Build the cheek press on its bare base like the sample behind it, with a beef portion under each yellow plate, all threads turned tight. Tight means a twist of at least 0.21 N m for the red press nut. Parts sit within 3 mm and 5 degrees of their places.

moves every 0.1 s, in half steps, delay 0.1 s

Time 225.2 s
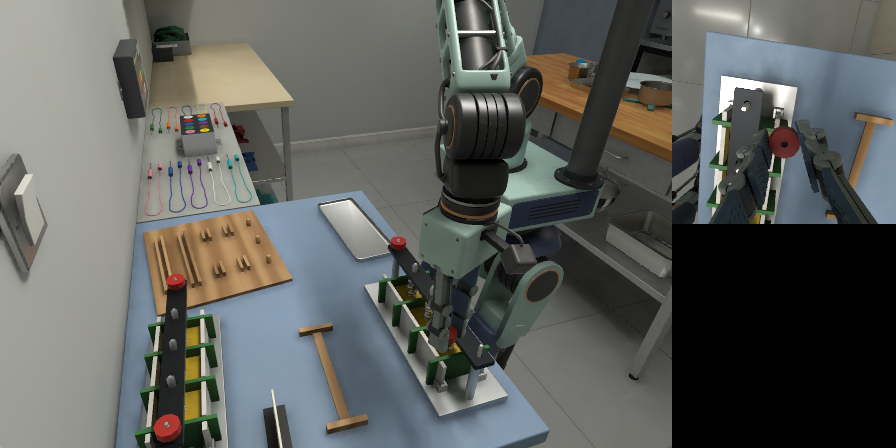C532 R540607358501600498430499428027e541491435

R519488497500464500500e491504505
R519490497500462500500
R517490497500462500500
R519490497500464500500
R518490499500464500500
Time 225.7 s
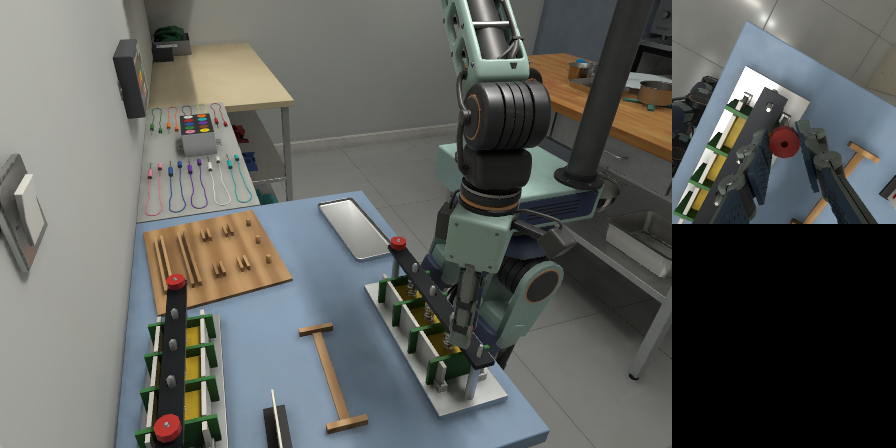C532 R545603358501600498460499408027e539491436

R518492499500464500500
R517492497500464500500
R517492497500464500500
R516494499500468500500
R514500498500472500500
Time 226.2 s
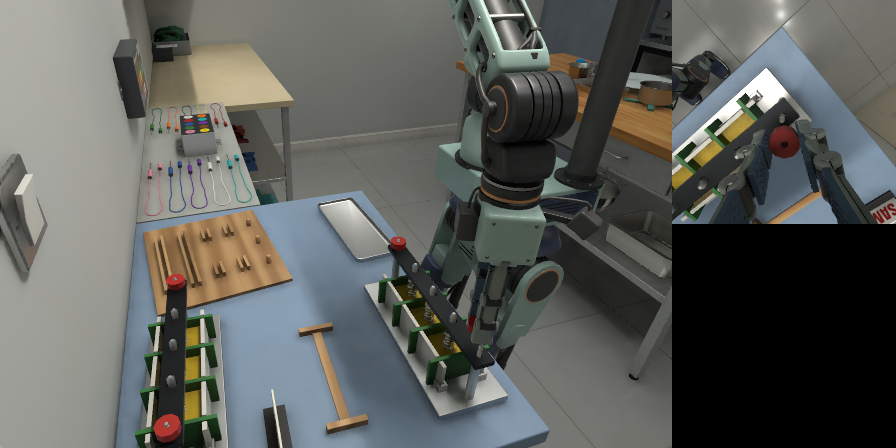C532 R549601357501600499490499401027e538492436

R511516498500482500500
R504530499500492500500
R502526500
R500514500
R500504500500500500500
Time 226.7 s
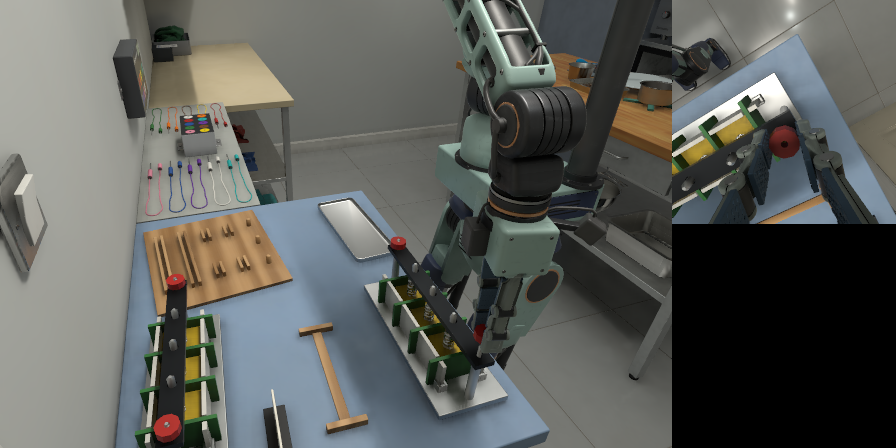C532 R551606357501600499504499400027e537494434

hold
hold
R498502500
R498504500
R500504500
R500506500
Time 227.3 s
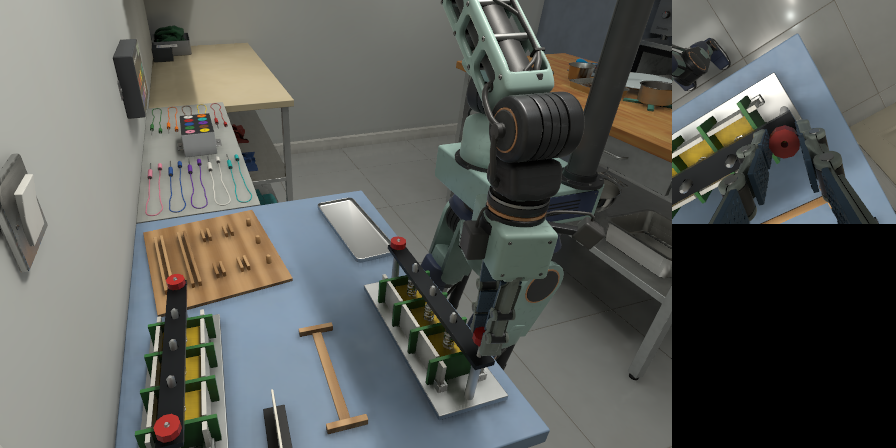C532 R551607357501600499504499400027e537495434

R500506500
R500506500
R502506500
R502508500
R500510500
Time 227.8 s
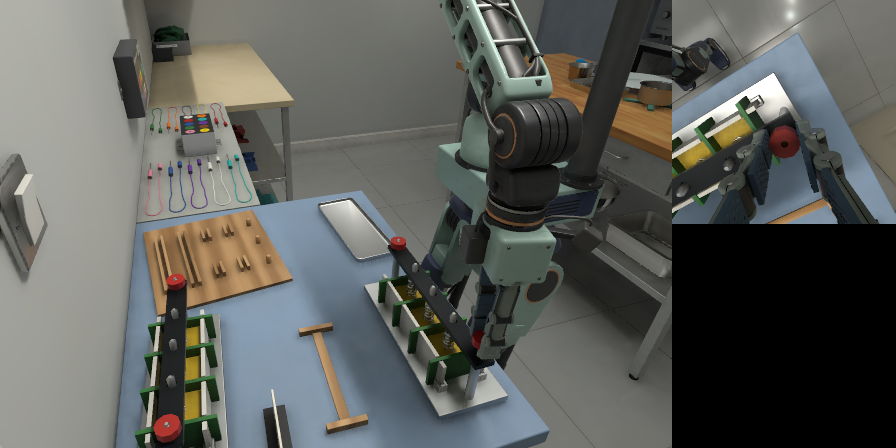C532 R551608357501600499504499400027e536495433

R500512500
R500512500
R500512500
R500510500
R502510500
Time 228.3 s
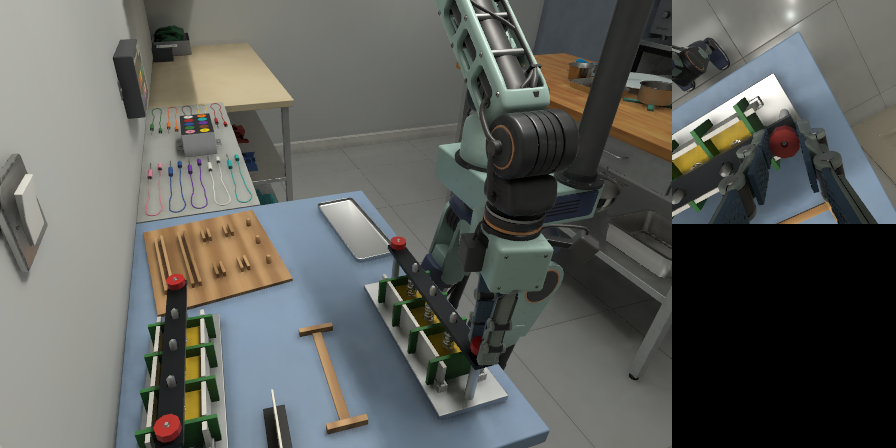C532 R551611357501600499504499400027e536496432

hold
R500508500
R500500500
hold
hold
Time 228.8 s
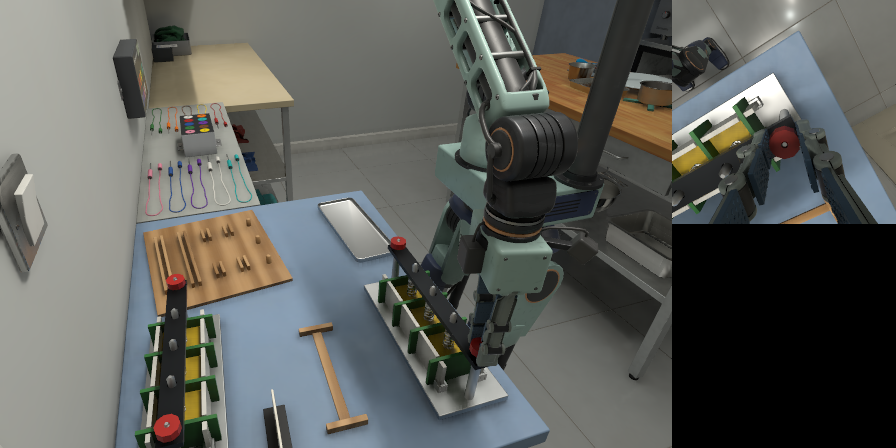C532 R551612357501600499504499400027e536496432

hold
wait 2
R500500498500544500500
R500502498500590500500
R500502498500606500500
R500502498500606500500
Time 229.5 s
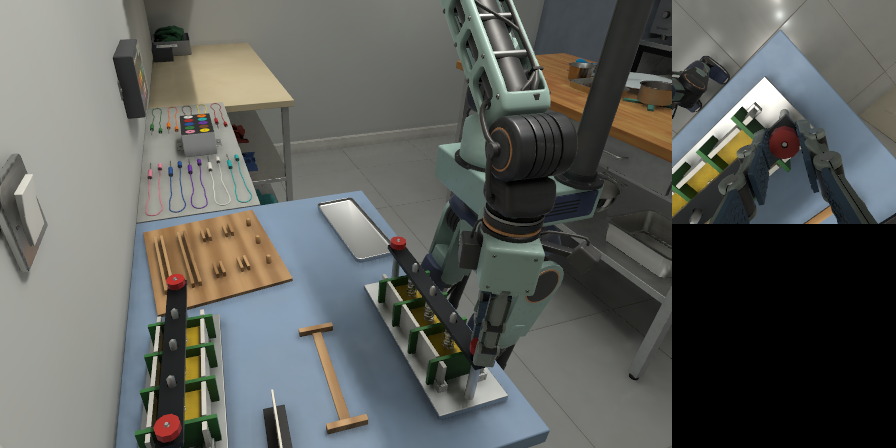C532 R551612357501600499472499404027e539494431

R498502498500606500500
R498502498500608500500
R498502500500606500500
R498502500500608500500
R498502500500606500500
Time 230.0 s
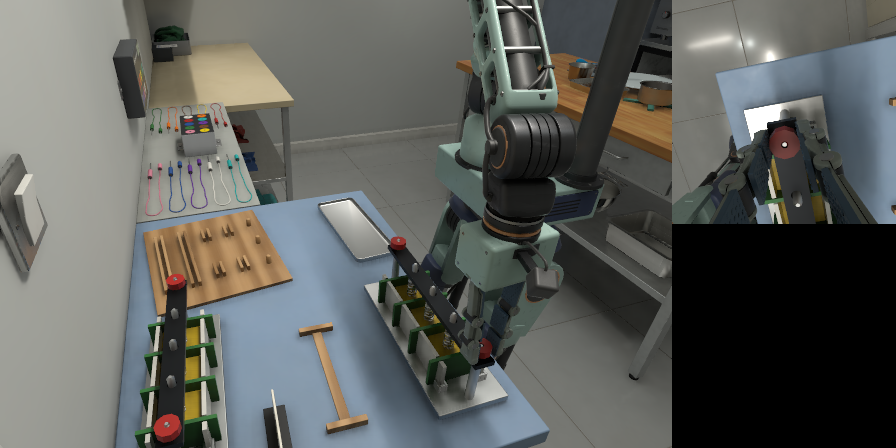C532 R551612356500600498404500472026e549490429

R498502502500604500500
R498502502500606500500
R498502502502606500500
R498502502502608500500
R498502502500606500500
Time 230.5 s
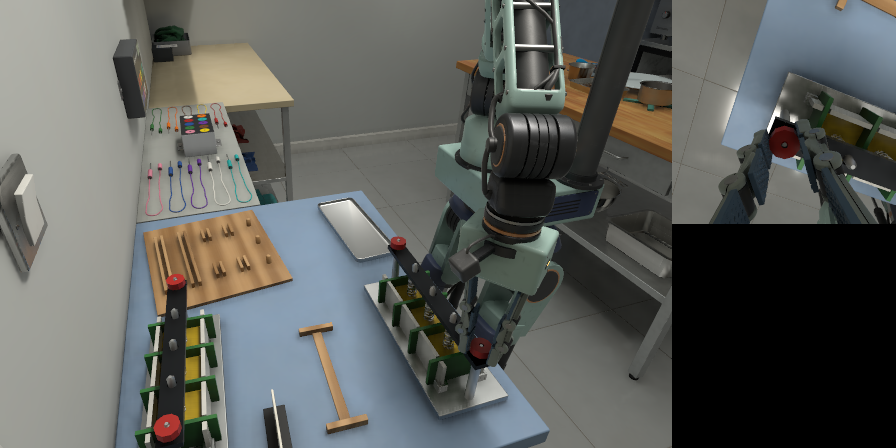C532 R550612356499600499432500573026e560488426

R499502504500606502500
R499502504500604502500
R499502504500608500500
R499502504500606500500
R501502504502606500500
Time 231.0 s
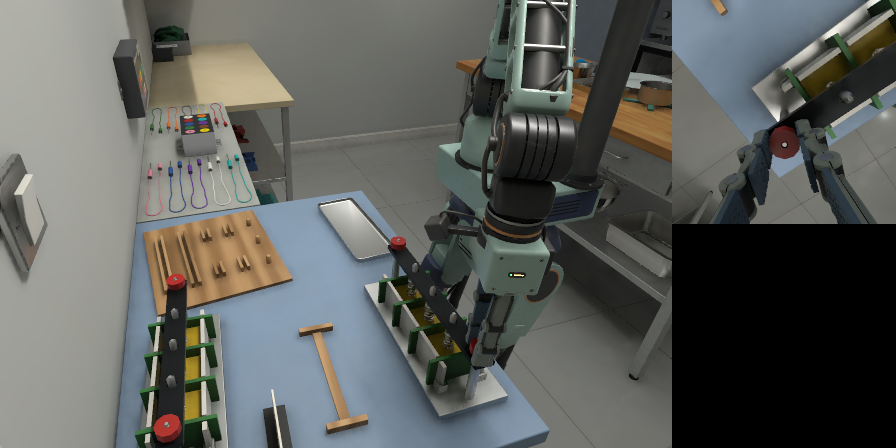C532 R550612357499600500525501597026e568487424

R502502502502606500500e520502491
R502502502500608500500
R502502502500600500500
R502502502502560500500
hold
